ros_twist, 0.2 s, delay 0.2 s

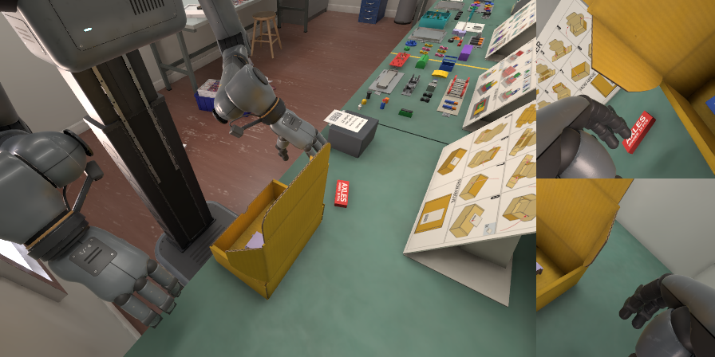R 409 -277 953, 0 0 -100, 99 17 0, 63, tips 17 7 124, 27 86 125, 6 86 125, -16 86 121. L 426 140 903, 1 21 -98, -99 -16 -5, 68, tips 17 -4 123, 27 -89 125, 6 -89 125, -16 -89 121. Base. Camera 664 -266 1347, -45 51 -73, 80 60 -6

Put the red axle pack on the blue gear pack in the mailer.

right_twist: {linear: {x: 0.000, y: 0.000, z: 0.000}, angular: {x: 0.00, y: 0.00, z: 0.00}}
right_gripper: {position: 0.063}
right_thumb: {thumb_x: 0.000, thumb_y: 0.000, thumb_z: 0.000}
right_index: {index_x: 0.000, index_y: 0.000, index_z: 0.000}
right_middle: {middle_x: 0.000, middle_y: 0.000, middle_z: 0.000}
right_ring: {ring_x: 0.000, ring_y: 0.000, ring_z: 0.000}
left_twist: {linear: {x: 0.213, y: 0.031, z: -0.052}, angular: {x: -0.49, y: -0.11, z: 0.18}}
left_gripper: {position: 0.068}
left_thumb: {thumb_x: 0.000, thumb_y: 0.000, thumb_z: 0.000}
left_index: {index_x: 0.000, index_y: 0.000, index_z: 0.000}
left_middle: {middle_x: 0.000, middle_y: 0.000, middle_z: 0.000}
left_ring: {ring_x: 0.000, ring_y: 0.000, ring_z: 0.000}
cmd_vel: {linear: {x: 0.000, y: 0.000}, angular: {z: 0.00}}
